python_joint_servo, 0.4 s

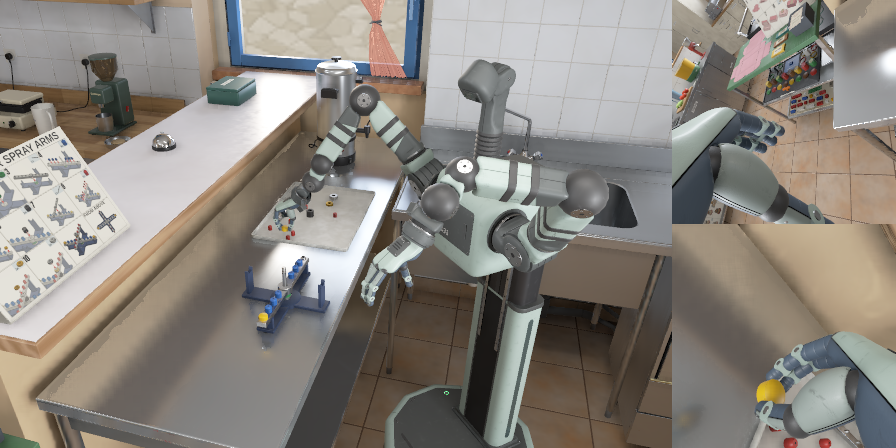R joints 153 30 -19 118 22 13 8, 435 -475 102, 0 -1 -100, 68 -73 1, 17, tips 13 25 104, 20 53 105, 6 55 105, -8 34 49. L joints 167 39 38 103 60 -24 -33, 494 267 354, 0 0 -100, -100 0 0, 81, tips 13 10 103, 18 -89 104, 3 -89 105, -11 -90 102. Torso joints 730. Base. Camera 975 1039 1005, -38 -79 -49, -90 43 0
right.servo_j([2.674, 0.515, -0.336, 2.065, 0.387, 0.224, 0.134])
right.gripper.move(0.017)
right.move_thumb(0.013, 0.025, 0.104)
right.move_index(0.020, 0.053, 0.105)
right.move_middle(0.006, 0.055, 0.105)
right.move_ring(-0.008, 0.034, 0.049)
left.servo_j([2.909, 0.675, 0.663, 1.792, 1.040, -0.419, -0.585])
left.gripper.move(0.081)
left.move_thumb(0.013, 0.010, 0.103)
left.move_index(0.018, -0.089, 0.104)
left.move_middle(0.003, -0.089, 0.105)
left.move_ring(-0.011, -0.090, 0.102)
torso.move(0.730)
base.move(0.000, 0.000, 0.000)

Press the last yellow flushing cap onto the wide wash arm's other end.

right.servo_j([2.655, 0.281, -0.100, 2.260, 0.561, 0.202, 0.554])
right.gripper.move(0.002)
right.move_thumb(0.014, 0.036, 0.101)
right.move_index(0.019, 0.047, 0.104)
right.move_middle(0.005, 0.050, 0.103)
right.move_ring(-0.008, 0.035, 0.047)
